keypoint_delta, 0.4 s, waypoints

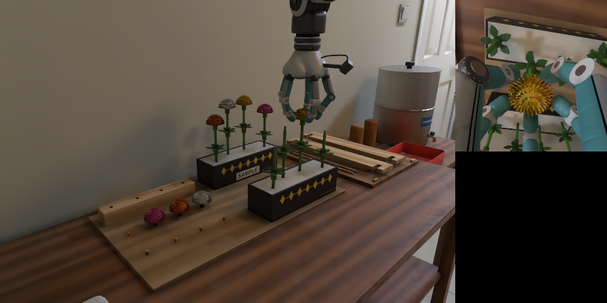R 178 213 836, 0 100 0, -100 0 9, 48, tips 0 -32 147, 30 -10 146, 19 26 147, -19 25 147, -30 -9 146. Base. Camera 441, -1 34 94, 100 2 0

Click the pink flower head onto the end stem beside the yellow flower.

R499501501508500498496500498t500498500i503498500m502503500r498503500l497498500 B500499500
